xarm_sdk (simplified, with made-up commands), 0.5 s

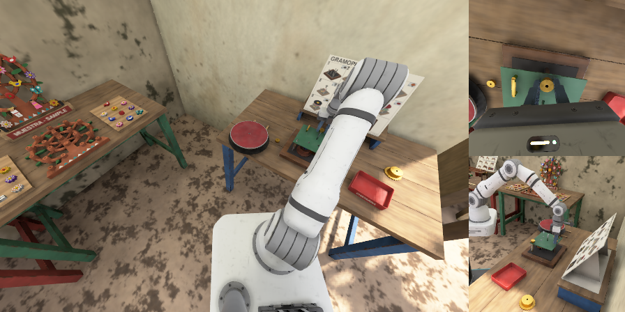R 587 -348 132, 0 0 -100, -38 -93 0, 27. Base. Camera -3 147 740, 58 -2 -81, -4 -100 0
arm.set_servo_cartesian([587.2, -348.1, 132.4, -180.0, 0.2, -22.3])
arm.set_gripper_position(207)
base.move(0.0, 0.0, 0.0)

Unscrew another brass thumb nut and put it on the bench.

arm.set_servo_cartesian([591.8, -346.4, 154.4, -180.0, 0.2, -22.8])
arm.set_gripper_position(0)
base.move(0.3, 0.0, 0.0)
